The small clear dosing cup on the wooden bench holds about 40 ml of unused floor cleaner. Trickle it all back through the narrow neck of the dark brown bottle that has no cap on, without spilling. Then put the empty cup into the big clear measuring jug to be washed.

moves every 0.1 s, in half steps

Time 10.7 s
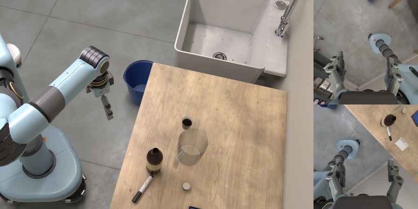C558 R464751408500600499553499415104e414697346 L362752563501600500553500415104e286678545

hold
R498500501
R494502507503502503500
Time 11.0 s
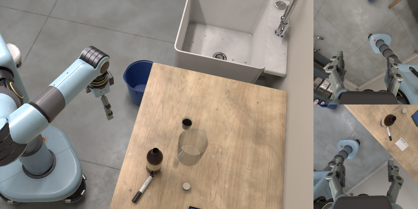C558 R464751408500600499553499415104e414697346 L362752563501600500553500415104e286678545

R489504514506504508500
R480508524510506513500
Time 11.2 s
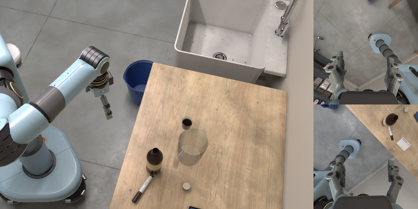C558 R463752409498600501552502414104e414697347 L362752563501600500553500415104e286678545

R471510534514510518500
R461512546519514524500
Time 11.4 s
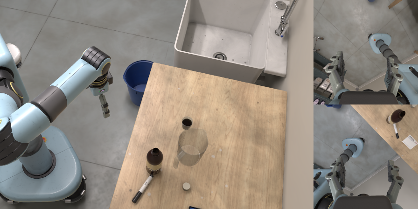C558 R460753412492600506549509413104e415697347 L362752563501600500553500415104e286678545

R454510555523516532500
R448506565525520537500
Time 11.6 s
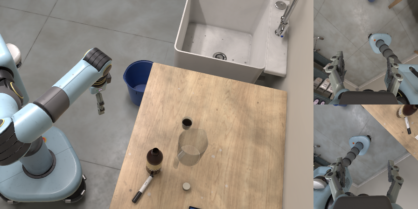C558 R456754418483598514542520412104e416697347 L362752563501600500553500415104e286678545

R444498571526524543500
R440488577526530550500
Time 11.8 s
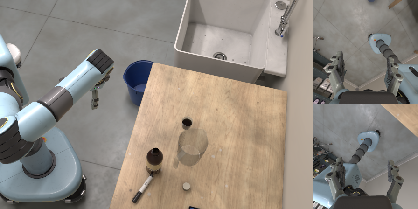C558 R451755425471593524531533411104e418697349 L362752563501600500553500415104e286678545

R440478583527534556500
R444468586528540564500
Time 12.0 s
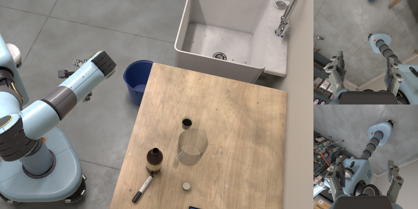C558 R445753433458583536514545412104e420697350 L362752563501600500553500415104e286678545

R452456589526544569500
R465444590523546577500
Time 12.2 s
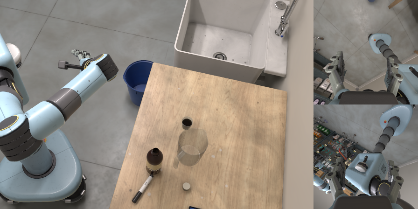C558 R440749442447568550489553416104e422698350 L362752563501600500553500415104e286678545

R481436587518548581500
R500430585516552587500
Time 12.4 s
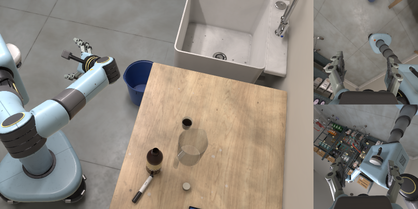C558 R437743451440549563462551423104e425698352 L362752563501600500553500415104e286678545

R521428578513552593500
R542432571510552598500
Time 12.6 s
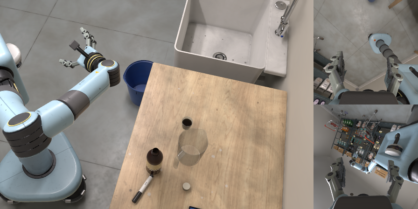C558 R439736459441528575435538435104e428699353 L362752563501600500553500415104e286678545

R562442562508550602500
R574454553507546600500
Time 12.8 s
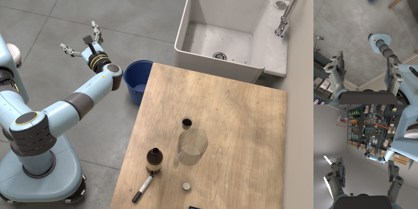C558 R444730466449506586415513448104e431701354 L362752563501600500553500415104e286678545

R581468539509540599500
R586484527512536595500
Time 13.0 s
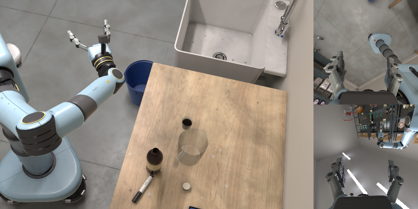C558 R452726470462489592409484461104e434703355 L362752563501600500553500415104e286678545

R593502518510536592500
R599518511506534589500
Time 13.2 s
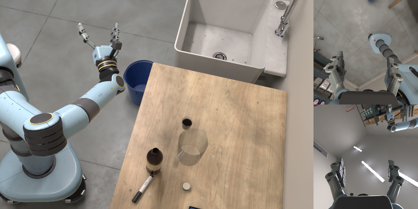C558 R461726472479476595415457470104e437705356 L362752563501600500553500415104e286678545

R598534505506534587500
R596548499505532585500
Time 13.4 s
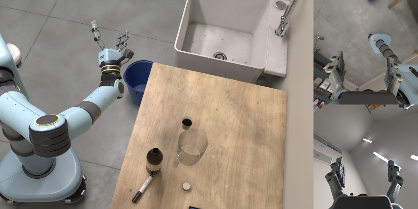C558 R471729473498471596428434478104e439708356 L362752563501600500553500415104e286678545

R588562492504530579500
R579570487504530573500
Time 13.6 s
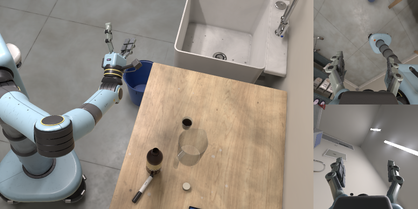C558 R481735472516471594447417483104e442710357 L362752563501600500553500415104e286678545

R570576485502528569500
R558576483501524563500
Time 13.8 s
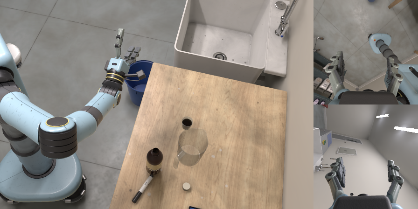C558 R488743470531475592467407486104e443712357 L362752563501600500553500415104e286678545

R547574482501522556500
R536570482500520550500
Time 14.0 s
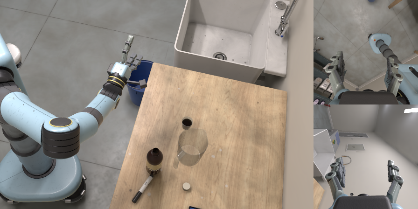C558 R493750469542482589485402487104e445714358 L362752563501600500553500415104e286678545

R528560483501518541500
R520550485499514533500
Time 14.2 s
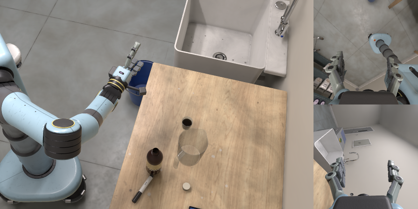C558 R496757467550489586500401487104e446715358 L362752563501600500553500415104e286678545

R515538489500510524500
R509526491499506518500
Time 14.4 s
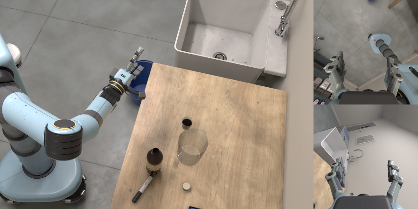C558 R497761465554493584508401487104e446716358 L362752563501600500553500415104e286678545

R505514496500504509500
hold
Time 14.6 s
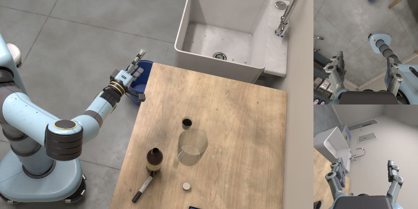C558 R498763465556496583512402487104e446716358 L362752563501600500553500415104e286678545

hold
hold
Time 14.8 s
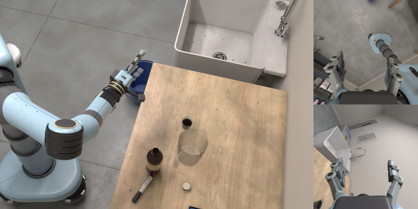C558 R498763465556496583512402487104e446716358 L362752563501600500553500415104e286678545

hold
R503504503492494512500
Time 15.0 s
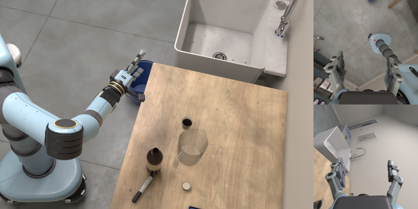C558 R498763465556496583512402487104e446716358 L362752563501600500553500415104e286678545

R506512504486490524500
R506514499483488531500
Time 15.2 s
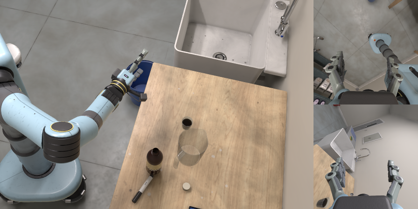C558 R499765465552506585523403493104e445716356 L362752563501600500553500415104e286678545

R506514493484490533500
R507510486486492532500
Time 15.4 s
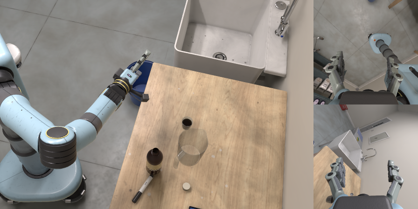C558 R500766464548517586534406499104e442718353 L362752563501600500553500415104e286678545

R506512480488494532500
R508512474489498529500
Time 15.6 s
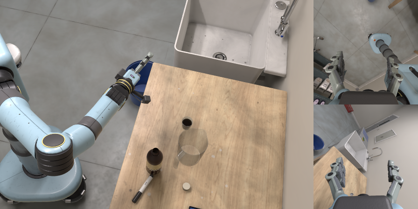C558 R500767462544525586544410504104e440721349 L362752563501600500553500415104e286678545

R508510473491498528500
R512512468492502527500e488552468
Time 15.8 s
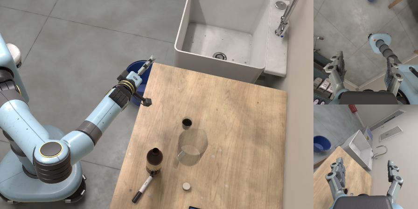C558 R501768459541532585553415506104e439725346 L362752563501600500553500415104e286678545

R518518461494506527500
R526526456497514528500
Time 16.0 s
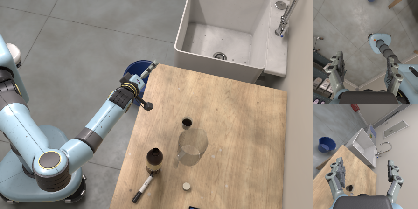C558 R503770455540537584561421506104e437733342 L362752563501600500553500415104e286678545

R532532458500518529500e493628479
R539540465503520527500e495624493
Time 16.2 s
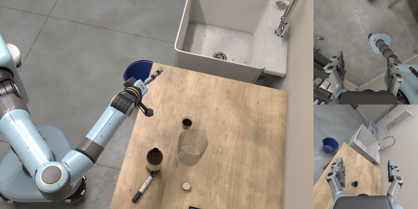C558 R507773450542541581569427501104e436747340 L362752563501600500553500415104e286678545

R542546477509524525500e498630510 Le499500498
R544550491513526520500
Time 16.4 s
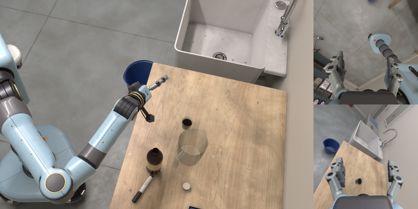C558 R511778448545542579574433493104e436760340 L362751563501600500553500415104e286679544

R544548507516528517500
R533542511515522513500
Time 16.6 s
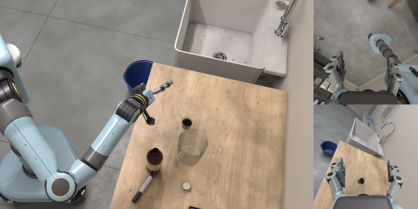C558 R515784449550540577577439482104e436776345 L362752563501600500553500415104e286678545

R516518511
R503502503
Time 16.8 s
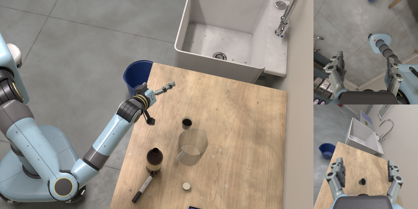C558 R517785450551539576577440479104e436783348 L362752563501600500553500415104e286678545

L497498499
hold
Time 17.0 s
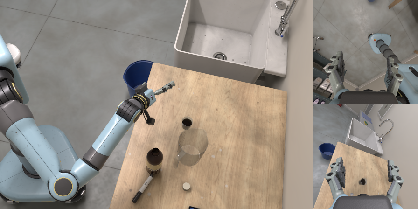C558 R517785450551539576577440479104e436783349 L362752563501600500553500415104e286678545

R500500500500502500500
R502502499499504503500
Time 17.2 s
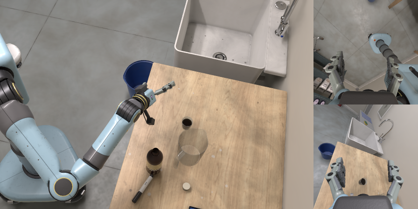C558 R517785450552539576577440478104e436783349 L362752563501600500553500415104e286678545

R505506498501508506500
R512510497502514510500
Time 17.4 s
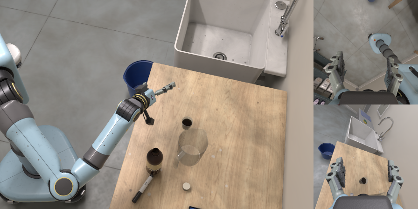C558 R517786449553541574578442476104e436784349 L362752563501600500553500415104e286678545

R518516496502522514495
R522518495501526517500
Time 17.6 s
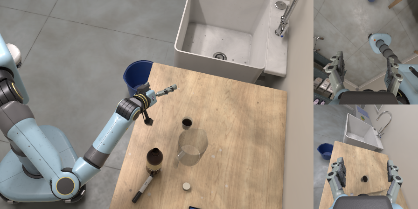C558 R519788449557543570579447469099e437788352 L362751563501600500553500415104e286678545

R523520497501530522495
R524522496501532522500
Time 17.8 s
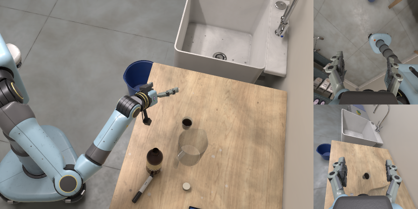C558 R522790448560547564579453461097e438793356 L362751563501600500553500415104e286678545

R524524496503532523500
R524524494503532521500
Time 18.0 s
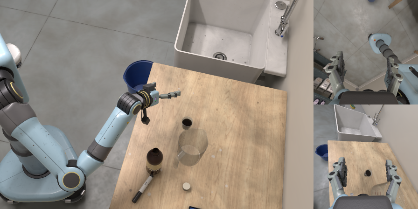C558 R524792448563551558577459451097e439798362 L362752563501600500553500415104e286678545

R524524494501532522495
R524524494501532522500
